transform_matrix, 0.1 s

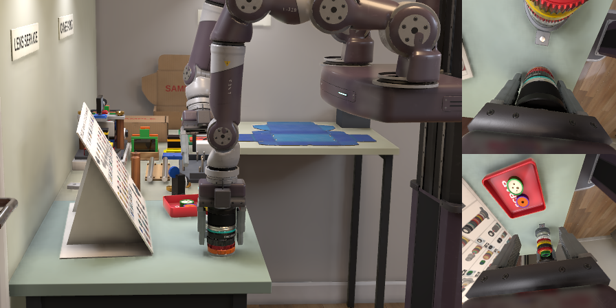R 417 -171 135, 0 48 -88, -100 0 0, 77. L 420 120 33, 0 0 -100, -99 11 0, 69. Base. Camera 672 1644 542, -17 -96 -21, -99 17 2
right matrix: 0.000 -1.000 -0.004 0.417 -0.876 -0.002 0.483 -0.171 -0.483 0.003 -0.876 0.135; gripper: 0.077
left matrix: -0.112 -0.994 0.003 0.420 -0.994 0.112 -0.001 0.120 0.001 -0.003 -1.000 0.033; gripper: 0.069
base: 0.000 0.000 0.000

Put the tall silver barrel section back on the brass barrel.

left matrix: -0.111 -0.994 0.010 0.420 -0.994 0.111 -0.002 0.120 0.001 -0.011 -1.000 0.033; gripper: 0.029
